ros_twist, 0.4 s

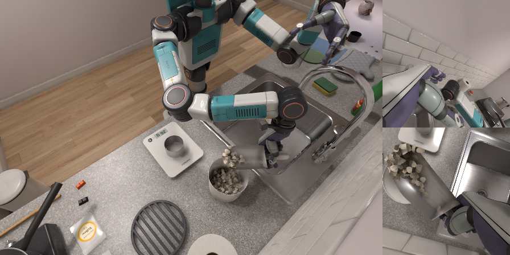R 648 -218 1032, 68 -35 -64, -63 17 -76, 0, tips 16 52 117, 25 53 121, 5 40 117, -8 29 64, -17 31 56. L 522 -31 1327, -14 -93 -33, -99 11 10, 93, tips 15 10 122, 21 -103 119, 4 -105 123, -13 -106 119, -28 -102 98. Camera 715 -579 1637, -47 34 -81, 62 78 -3

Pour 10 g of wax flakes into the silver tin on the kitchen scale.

right_twist: {linear: {x: -0.095, y: -0.040, z: 0.031}, angular: {x: 0.14, y: -0.09, z: -0.10}}
right_gripper: {position: 0.000}
right_thumb: {thumb_x: 0.000, thumb_y: 0.000, thumb_z: 0.000}
right_index: {index_x: -0.002, index_y: -0.002, index_z: -0.002}
right_middle: {middle_x: 0.000, middle_y: -0.002, middle_z: -0.001}
right_ring: {ring_x: 0.000, ring_y: 0.000, ring_z: 0.000}
right_little: {little_x: 0.000, little_y: 0.000, little_z: 0.000}
left_twist: {linear: {x: 0.000, y: 0.000, z: 0.000}, angular: {x: 0.00, y: 0.00, z: 0.00}}
left_gripper: {position: 0.093}
left_thumb: {thumb_x: 0.000, thumb_y: 0.000, thumb_z: 0.000}
left_index: {index_x: 0.000, index_y: 0.000, index_z: 0.000}
left_middle: {middle_x: 0.000, middle_y: 0.000, middle_z: 0.000}
left_ring: {ring_x: 0.000, ring_y: 0.000, ring_z: 0.000}
left_little: {little_x: 0.000, little_y: 0.000, little_z: 0.000}
